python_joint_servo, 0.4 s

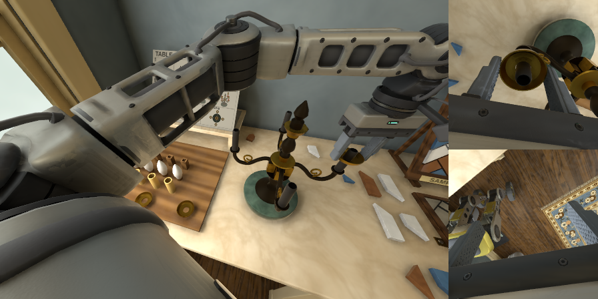R joints 24 116 14 109 129 -115 26, 250 -390 441, 0 0 -100, 0 -100 0, 110. L joints 103 1 -94 65 -77 92 -81, 485 -44 254, 1 0 -100, -57 82 0, 56. Torso joints 472. Base. Head 36 44. Camera 106 49 509, 58 43 -69, 59 -80 0
right.servo_j([0.413, 2.017, 0.248, 1.909, 2.252, -2.011, 0.459])
right.gripper.move(0.110)
left.servo_j([1.792, 0.011, -1.643, 1.135, -1.348, 1.603, -1.413])
left.gripper.move(0.056)
torso.move(0.472)
base.move(0.000, 0.000, 0.000)
head.move(0.636, 0.762)

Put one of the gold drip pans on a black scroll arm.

left.servo_j([1.730, 0.020, -1.678, 1.167, -1.389, 1.540, -1.395])
left.gripper.move(0.047)
